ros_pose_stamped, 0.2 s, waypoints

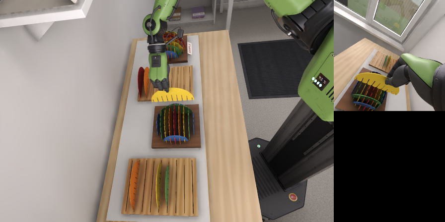R 457 -301 250, -4 9 -99, 48 87 6, 0, tips 15 42 125, 16 54 126, 7 44 67, -11 42 59. Base. Camera 535 175 843, -6 -54 -84, -93 33 -15
pose: {position: {x: 0.4571, y: -0.3013, z: 0.2495}, orientation: {x: -0.248, y: -0.967, z: -0.040, w: 0.033}}
gripper: {position: 0.0000}
thumb: {thumb_x: 0.0149, thumb_y: 0.0417, thumb_z: 0.1247}
index: {index_x: 0.0163, index_y: 0.0543, index_z: 0.1258}
middle: {middle_x: 0.0066, middle_y: 0.0441, middle_z: 0.0667}
ring: {ring_x: -0.0105, ring_y: 0.0420, ring_z: 0.0588}
base: {forward: 0.0000, left: 0.0000, turn_left: 0.000}

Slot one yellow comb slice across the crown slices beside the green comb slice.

pose: {position: {x: 0.4572, y: -0.3004, z: 0.2229}, orientation: {x: -0.248, y: -0.967, z: -0.042, w: 0.034}}
thumb: {thumb_x: 0.0158, thumb_y: 0.0486, thumb_z: 0.1226}
index: {index_x: 0.0174, index_y: 0.0480, index_z: 0.1240}
middle: {middle_x: 0.0066, middle_y: 0.0441, middle_z: 0.0666}
ring: {ring_x: -0.0105, ring_y: 0.0421, ring_z: 0.0587}
